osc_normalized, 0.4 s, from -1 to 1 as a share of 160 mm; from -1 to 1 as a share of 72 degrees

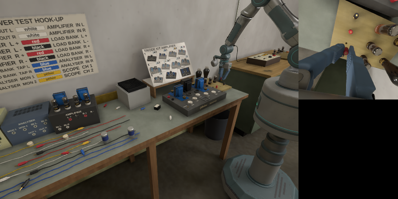R 486 -181 75, 1 0 -100, 96 -28 1, 12. Base. Camera 108 1128 589, 61 -63 -49, -74 -67 -7

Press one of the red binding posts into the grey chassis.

[0.139, 0.097, 0.489, -0.011, -0.016, 0.000, 1.00, 0.000, 0.000, 0.000]
